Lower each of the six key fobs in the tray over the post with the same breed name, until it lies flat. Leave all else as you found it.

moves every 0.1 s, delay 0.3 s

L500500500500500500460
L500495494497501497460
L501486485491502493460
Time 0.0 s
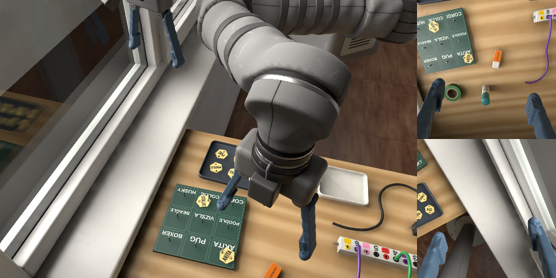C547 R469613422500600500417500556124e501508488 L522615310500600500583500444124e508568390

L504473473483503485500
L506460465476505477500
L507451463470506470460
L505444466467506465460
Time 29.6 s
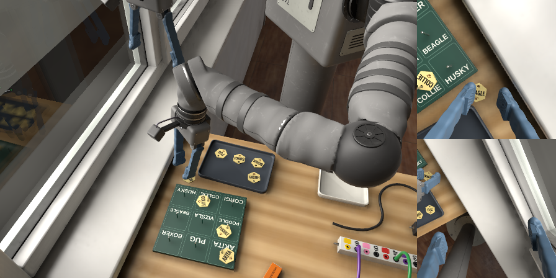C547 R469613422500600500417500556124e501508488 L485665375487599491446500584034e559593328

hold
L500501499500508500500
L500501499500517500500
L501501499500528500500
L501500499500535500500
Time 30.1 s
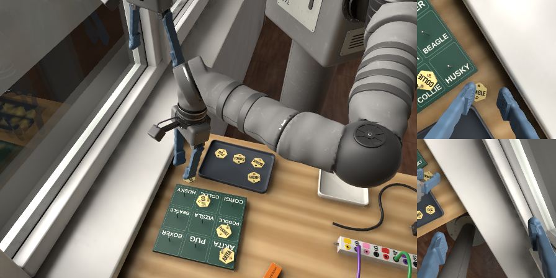C547 R469613422500600500417500556124e501508488 L486665375487599491446500584034e559593328

L502500499500540500500
L502501499500541500500
L502501499500542500500
L503501499500541500500
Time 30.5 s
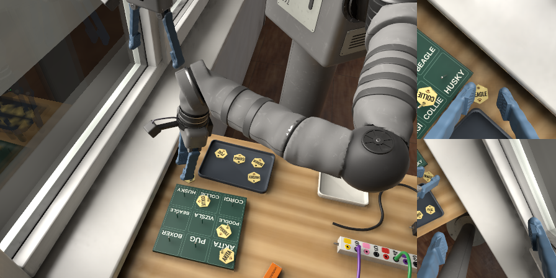C547 R469613422500600500417500556124e501508488 L486665375485599496476500597034e562595327

L503500499500536500500
L503501500500529500500
L502500500500519500500
L501501499500512500500
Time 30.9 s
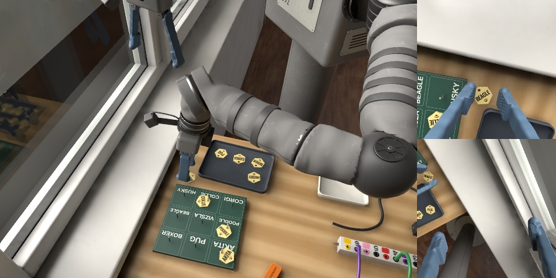C547 R469613422500600500417500556124e501508488 L487665375485599504525500597034e566597326

hold
hold
hold
hold
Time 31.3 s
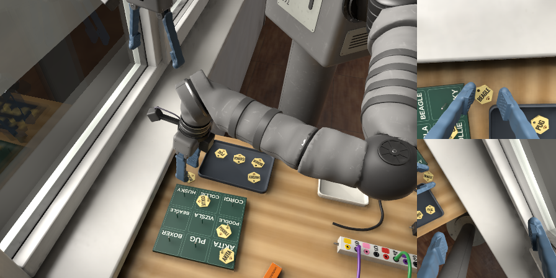C547 R469613422500600500417500556124e501508488 L487665375486599507547500588034e568598326

L500501500
L500503499
L500505499500499500500
L500506499
L500506499
L500506500
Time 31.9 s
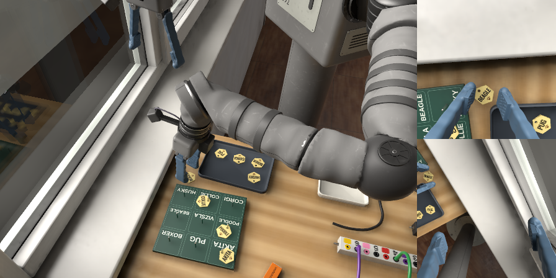C547 R469613422500600500417500556124e501508488 L487666374486599507548500588034e568598326

L500506500
L500505500
L500500500
hold
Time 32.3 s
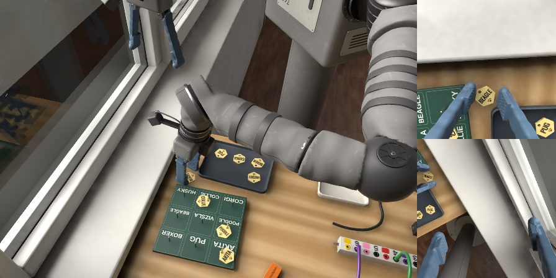C547 R469613422500600500417500556124e501508488 L487668374486599507547500588034e568599326

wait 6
L501501501
L501502501
L501503502
L502503503
L500501500
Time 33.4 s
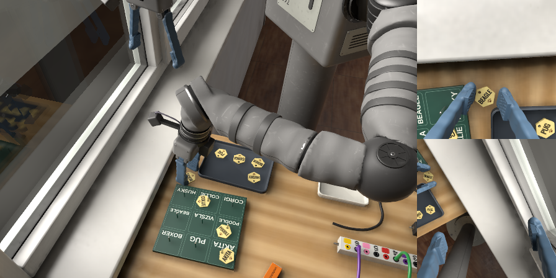C547 R469613422500600500417500556124e501508488 L487668374486599507547500588034e568600326

hold
hold
hold
hold
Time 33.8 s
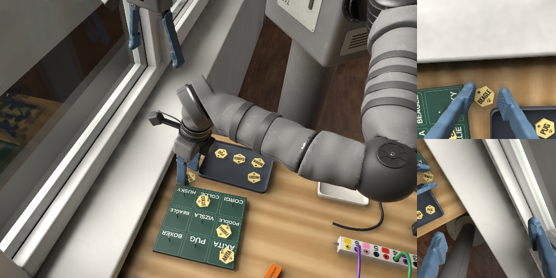C547 R469613422500600500417500556124e501508488 L488668374486599507547501588034e568600326

hold
L500502500501500500500
L500501500501500499473
hold
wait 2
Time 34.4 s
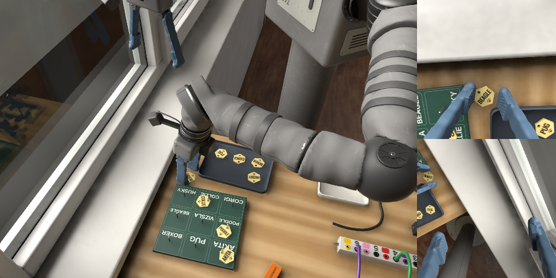C547 R469613422500600500417500556124e501508488 L488668374486599507547500588034e568600326

hold
hold
hold
L498502499
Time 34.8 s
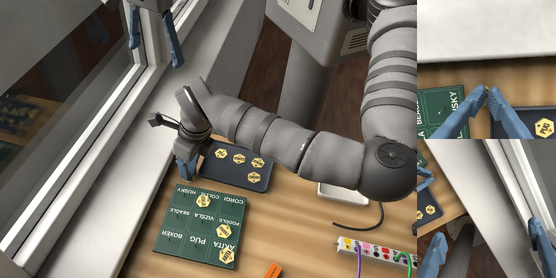C547 R469613422500600500417500556124e501508488 L488669374487599508547499588004e568600326

L497504499
L497505500
L498504501
L499504502500500500497
L499504504
L499504507
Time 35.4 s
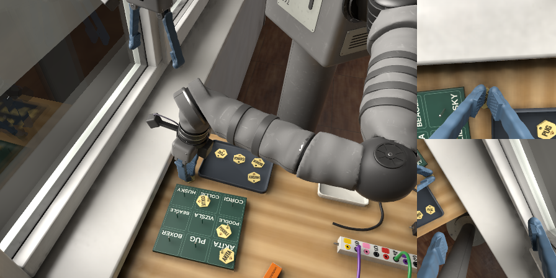C547 R469613422500600500417500556124e501508488 L487669374487599508547499588003e567600327

L499504509
L499504509
L499503507
L499499505
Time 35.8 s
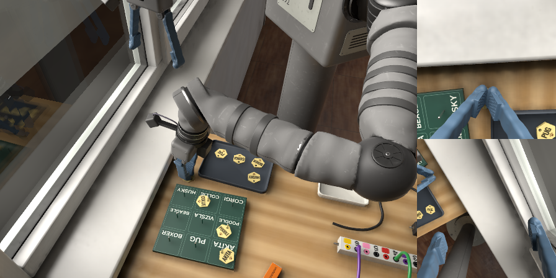C547 R469613422500600500417500556124e501508488 L486670375487599507547500588000e567600327

L500494503500500500534
L501493499
L502493496
hold
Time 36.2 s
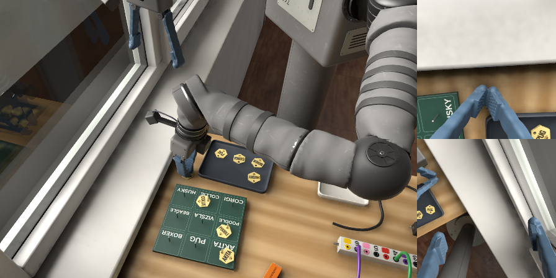C547 R469613422500600500417500556124e501508488 L486669377487599508547499588000e565600328

L501498497
hold
hold
L500500500
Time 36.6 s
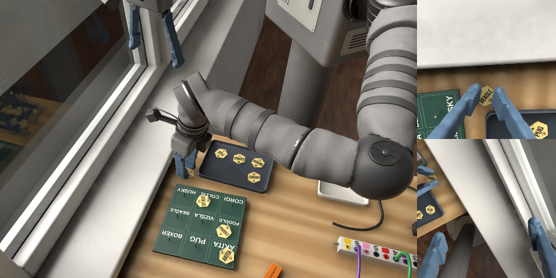C547 R469613422500600500417500556124e501508488 L486668377487599508547500588031e566599327

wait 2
L500501500
L500503501
L499505501
L499505501
L500504500
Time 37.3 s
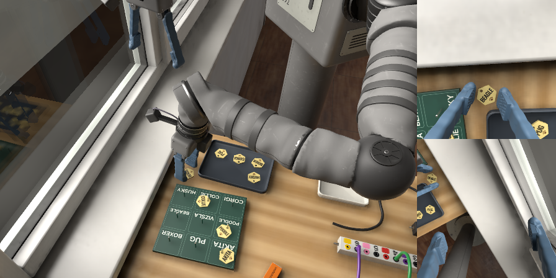C547 R469613422500600500417500556124e501508488 L487667376487599507547500588034e566599327

L500504500
L500504500
L500504500
L500500500
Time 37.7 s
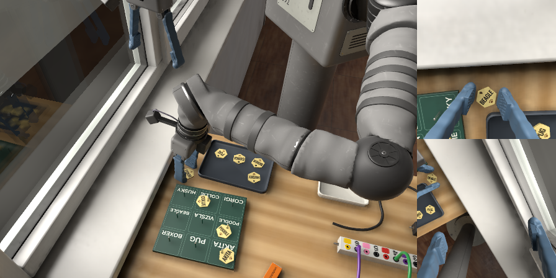C547 R469613422500600500417500556124e501508488 L486669376487599507547500588034e566600327

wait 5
L500503500500501501500
L501505500500501501489
hold
hold
hold
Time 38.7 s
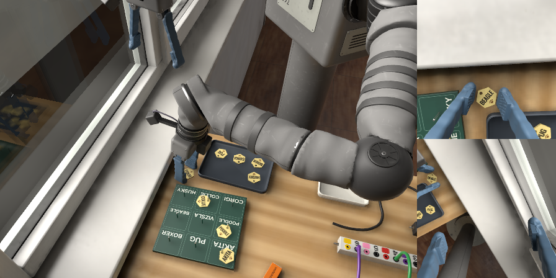C547 R469613422500600500417500556124e501508488 L486669376486599507547500588034e566600327

L500505500
hold
L500504500500500500496
L500497500
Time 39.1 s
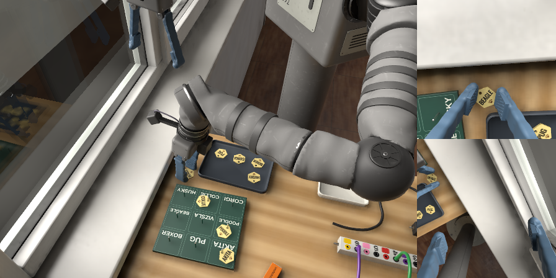C547 R469613422500600500417500556124e501508488 L486670377486599508548500588026e566601327

L500490500
L500485500
L500485500
L500490500
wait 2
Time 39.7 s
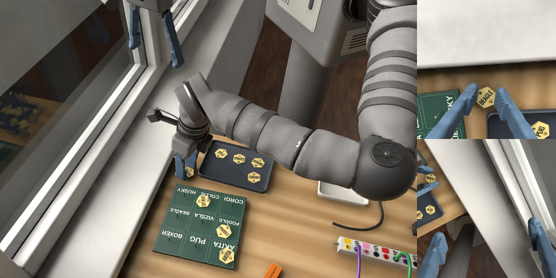C547 R469613422500600500417500556124e501508488 L486667377486599508548500588026e566599327

hold
L499491496500497500500
L499483492500494500500
L497482483500488500500
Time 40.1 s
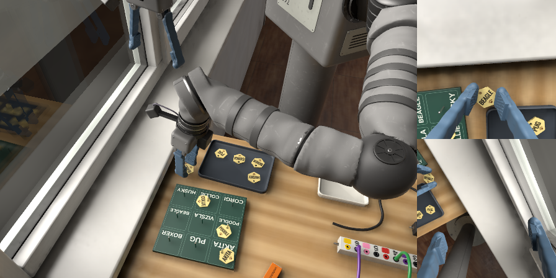C547 R469613422500600500417500556124e501508488 L486665376486599508548500588026e566598327

L497488476500483500500
L496495470500479500500
L496498469500478500500
L496500469500478500500
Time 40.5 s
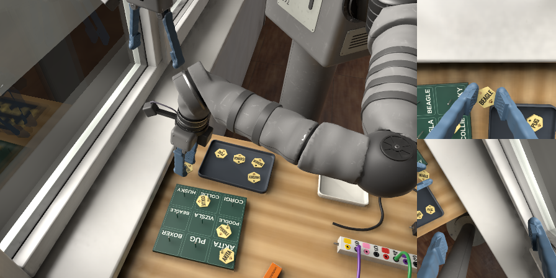C547 R469613422500600500417500556124e501508488 L486660373485599506540500592026e567596326

L497500469500478500500
L497500469499478500500
L497500469499478500500
L496500469499478500500
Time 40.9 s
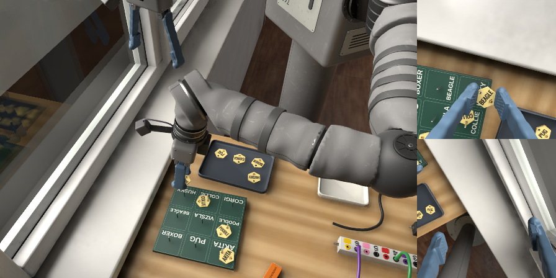C547 R469613422500600500417500556124e501508488 L485659362484599503514499599026e570594324

L497501470500479500500
L498504474500482500500
L498506481500487500500
L499506489499492500500
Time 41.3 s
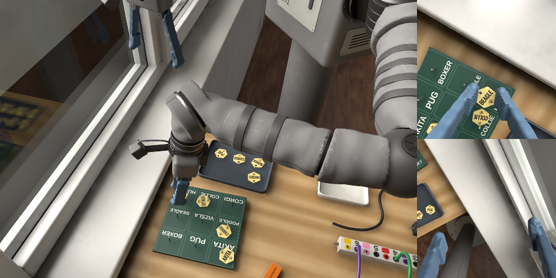C547 R469613422500600500417500556124e501508488 L484659352484599498488500599026e572592324

hold
hold
hold
hold
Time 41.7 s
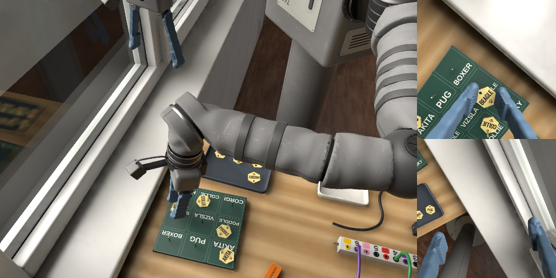C547 R469613422500600500417500556124e501508488 L483661345485599496473500596026e573592323

L499501501
L499502502
L499503501
L500503501
L500503500
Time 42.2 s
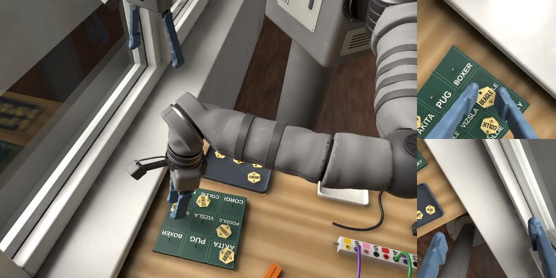C547 R469613422500600500417500556124e501508488 L483661345485599495473500596026e573592323

L500504500
L500505500
L500506500
L500506500
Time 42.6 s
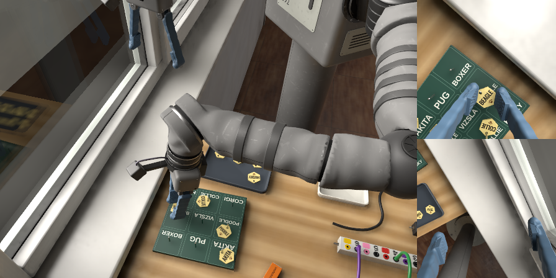C547 R469613422500600500417500556124e501508488 L483662346485599495473500596026e572593324

L500506500
L500505500
L500506500
L500506500
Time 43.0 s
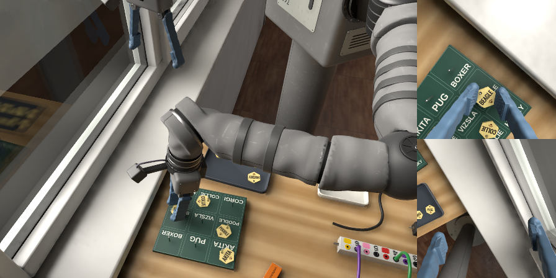C547 R469613422500600500417500556124e501508488 L483664346485599495473500596026e572594324

L500506500
hold
hold
hold
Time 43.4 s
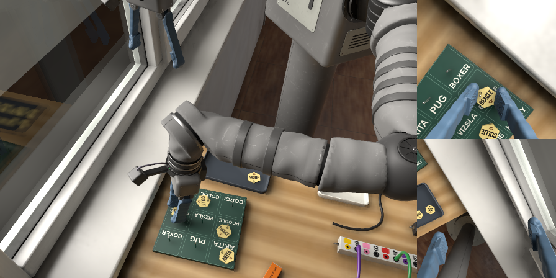C547 R469613422500600500417500556124e501508488 L483666346485599495473500596026e572595324

hold
L500500500501500500510
L500500500501500500508
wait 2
L500494500
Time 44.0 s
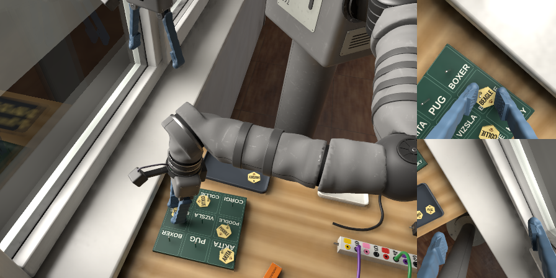C547 R469613422500600500417500556124e501508488 L483667346485599495473500596026e572595324

L500484500
L502476504499501500500
L507476513500504500500
L514483526500508500500
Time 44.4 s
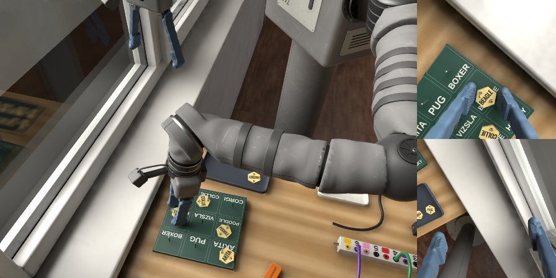C547 R469613422500600500417500556124e501508488 L483667346485599496473500596034e572595324

L522491540500512500500
L525497546500513500500
L524499544500512500500
L521501539501511499500
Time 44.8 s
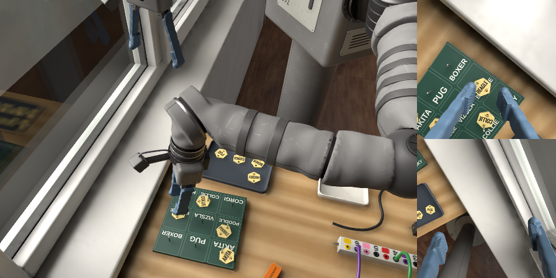C547 R469613422500600500417500556124e501508488 L485659350484599496476500597034e574592323

L519501536501511499500
L518500535501511499500
L518500534500510500500
L519500534500510500500
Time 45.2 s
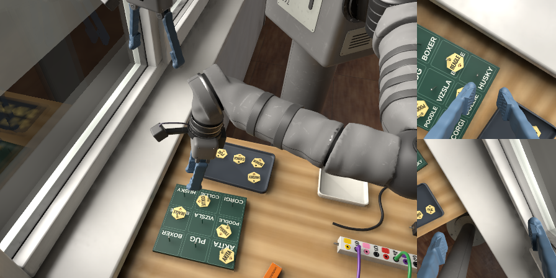C547 R469613422500600500417500556124e501508488 L493658365483599498491500600034e575592323

L519500534500510500500
L520503536501511499500
L521507539501511499500
L519513535501510499500e488507505
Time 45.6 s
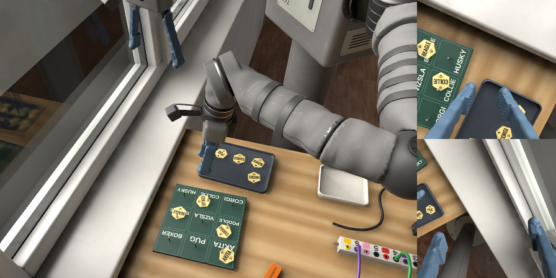C547 R469613422500600500417500556124e501508488 L499658377483599500503500600034e574593323

L513519523500507500500
L506518511
L502512504
hold
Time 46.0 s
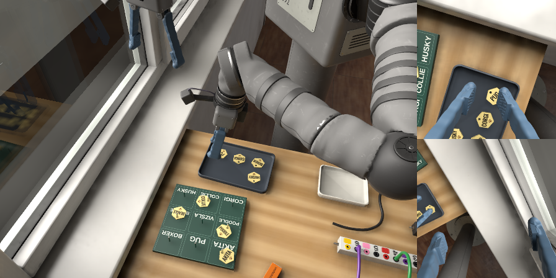C547 R469613422500600500417500556124e501508488 L506660389484599503516500599034e571595324

hold
hold
L500506500500501500500
L501511500
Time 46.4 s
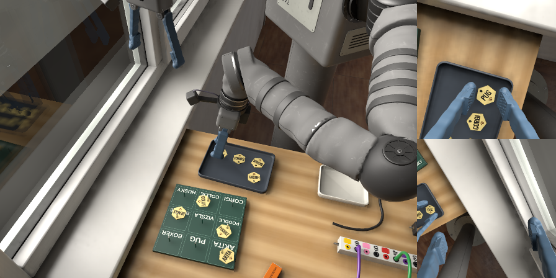C547 R469613422500600500417500556124e501508488 L507665392484599503519500598034e570597325

L501514500
L501512500500501500500
L500508500
L500506500500501500490
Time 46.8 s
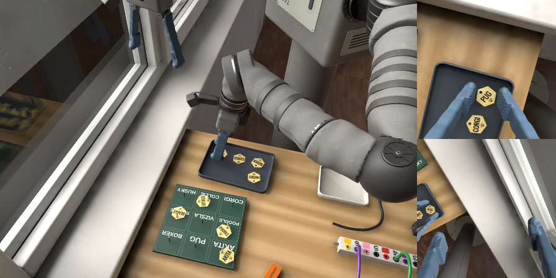C547 R469613422500600500417500556124e501508488 L508667392484599503520500598034e570598325

hold
hold
L500505499500500500495
hold
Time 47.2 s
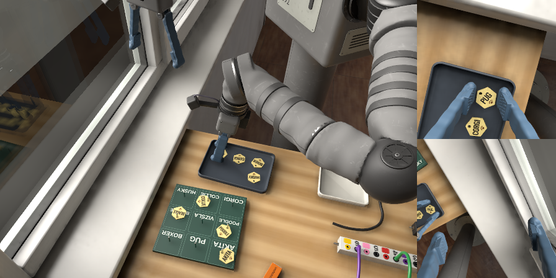C547 R469613422500600500417500556124e501508488 L508669392484599503521500598033e571599325

hold
L501503499
L501494499
L500483498
L498474491500498500500
L495472481500497500500
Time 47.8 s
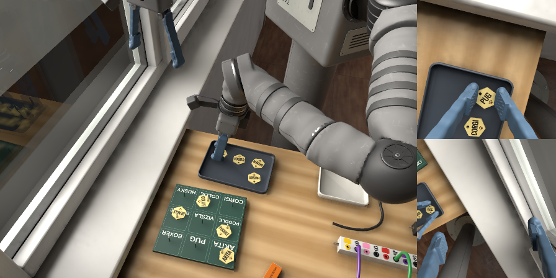C547 R469613422500600500417500556124e501508488 L508669392484599504521500598026e571599325

L492481466500494499500
L489490453500492499500
L486497441500490500500
L485499434500489500500
